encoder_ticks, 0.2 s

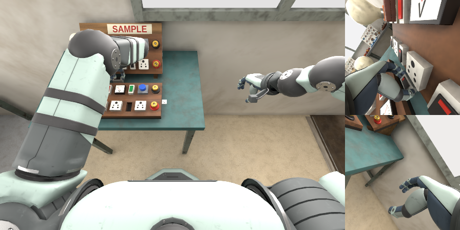R joints 142 68 40 130 53 14 -45, 448 -278 102, 0 0 -100, 98 17 0, 49, tips 12 8 104, 20 70 105, 5 70 105, -8 34 55. L joints 110 -12 4 62 53 -44 65, 586 258 30, 0 0 -100, 3 -100 0, 39, tips 13 -14 104, 20 -65 105, 6 -65 105, -8 -34 53. Torso joints 659. Base. Head 0 63. Camera 118 -2 572, 45 0 -89, 0 -100 0
3664,2820,2505,3526,2652,2203,1537,49,12,8,104,20,70,105,5,70,105,-8,34,55,3304,1913,2089,2758,2647,1550,2786,39,13,-14,104,20,-65,105,6,-65,105,-8,-34,53,659,0,0,2048,2048,2765

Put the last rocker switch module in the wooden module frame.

3665,2821,2504,3527,2653,2203,1537,49,12,8,104,20,70,105,5,70,106,-8,34,55,3339,1915,2099,2793,2643,1563,2772,24,15,-38,98,19,-52,103,4,-53,102,-8,-34,52,659,0,0,2048,2048,2765
